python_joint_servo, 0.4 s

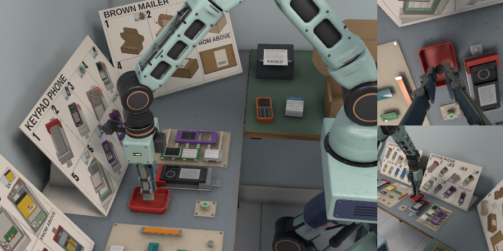R joints 1 34 18 103 -15 45 24, 507 111 53, 0 -1 -100, 3 -100 1, 17. Torso joints 303. Camera 242 895 870, 16 -78 -61, -99 -16 -5
arm.servo_j([0.016, 0.595, 0.322, 1.805, -0.264, 0.786, 0.417])
arm.gripper.move(0.017)
torso.move(0.303)

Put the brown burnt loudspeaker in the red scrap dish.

arm.servo_j([0.002, 0.637, 0.305, 1.813, -0.280, 0.737, 0.431])
arm.gripper.move(0.010)
